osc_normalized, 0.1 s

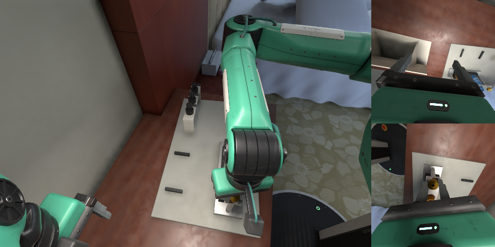R 428 63 944, 0 0 -100, 92 38 0, 27. L 663 253 1062, 0 0 -100, 0 -100 0, 110. Camera 472 227 1414, 22 -59 -78, -96 -26 -7

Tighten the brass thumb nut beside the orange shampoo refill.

[0.000, 0.000, 0.000, 0.000, 0.000, 0.000, 1.00, 0.000, 0.000, 0.000, 0.000, 0.000, 0.000, -1.00]
